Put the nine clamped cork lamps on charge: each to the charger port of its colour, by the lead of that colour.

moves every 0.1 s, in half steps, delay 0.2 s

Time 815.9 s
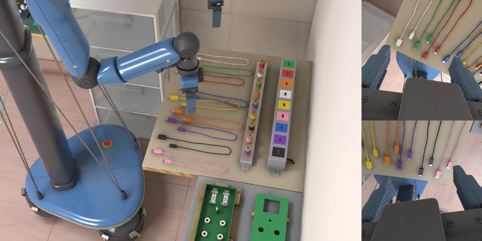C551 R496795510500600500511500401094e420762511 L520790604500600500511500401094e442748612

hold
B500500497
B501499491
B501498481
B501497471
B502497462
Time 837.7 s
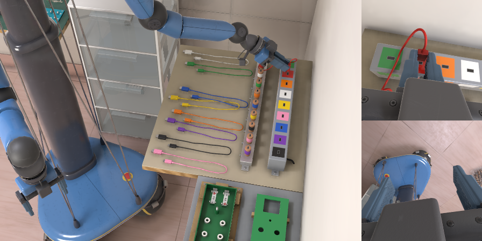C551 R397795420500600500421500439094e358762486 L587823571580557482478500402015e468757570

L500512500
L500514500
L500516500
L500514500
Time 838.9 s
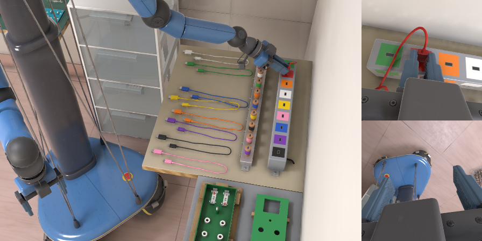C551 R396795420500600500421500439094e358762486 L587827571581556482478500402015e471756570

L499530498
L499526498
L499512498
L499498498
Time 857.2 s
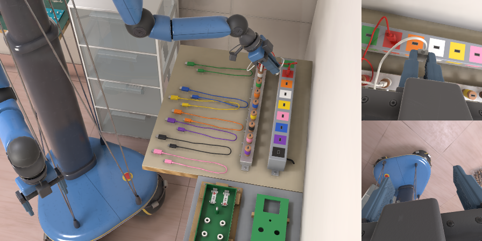C551 R397795420500600500421500439094e358762486 L574813557564576486478500402015e457760564

L508536480498498487500
L503524492500500496500
hold
hold
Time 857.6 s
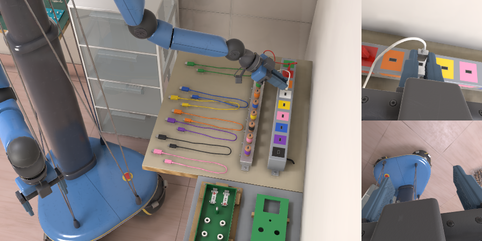C551 R397795420500600500421500439094e358762486 L581821546579558482478500403015e460760563

L500502500
L500508500
L501512502
L499514503
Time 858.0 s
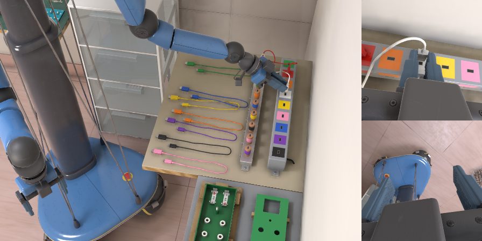C551 R397795420500600500421500439094e358762486 L581823546580557482478500403015e460760563

L500516500
L500522500
L500528500
L498534501
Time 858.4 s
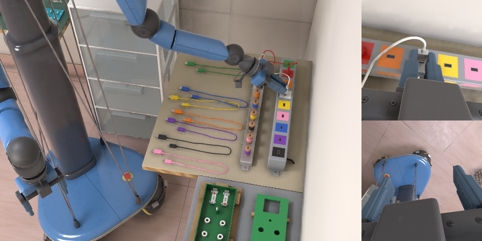C551 R397795420500600500421500439094e358762486 L581826546580557482477500403015e462759562

L498534501
L498532501
L498530501
L498516501
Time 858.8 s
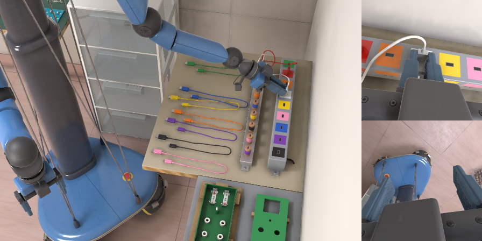C551 R396795420501600500421500439094e358762486 L581828546582555482478500402015e464758562

L498502501
L500498500
hold
hold
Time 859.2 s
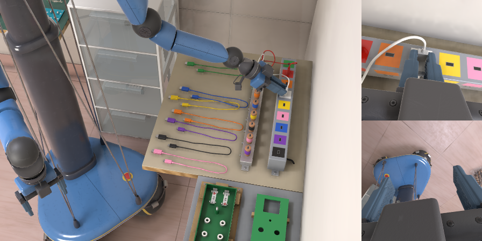C551 R396795420500600500421500439094e358762486 L581828546581556482478500403015e463759562

hold
hold
L498498501500500500510
L498498501500500500505
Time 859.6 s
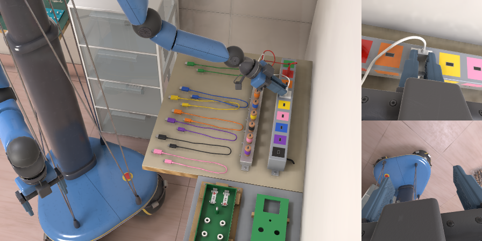C551 R396795420500600500421500439094e358762486 L581828546580557482478500403015e463759562

hold
hold
hold
hold
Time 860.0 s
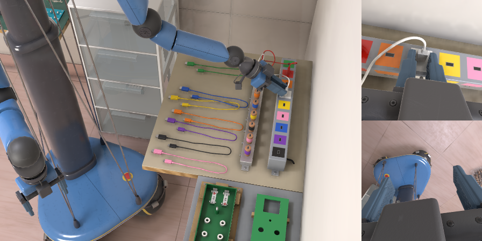C551 R397795420500600500421500439094e358762486 L581828546580557482478500403025e463759562

L494494501
L480480505
L469468508502500508500
L463458511505500524500
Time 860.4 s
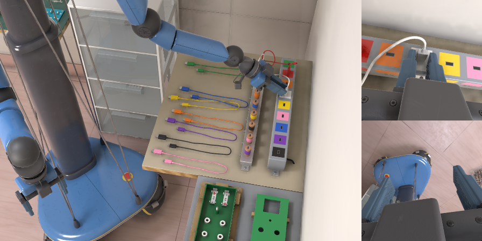C551 R397795420500600500421500439094e358762486 L581827546580557482478500403020e462759562

L457450521509500538500
L448448531512500548500
L436452542512500554500
L426456553512500554500
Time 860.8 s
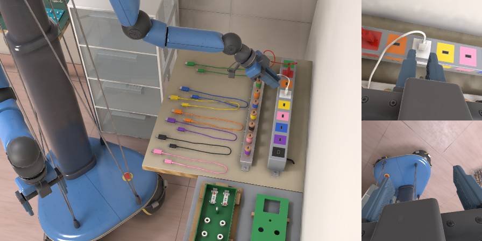C551 R396795420500600500421500439094e358762486 L573818549570570484477500403020e454761563

L416468562511500552500
L412482566511500550500
L409498570512500548500
L408510572511500546500
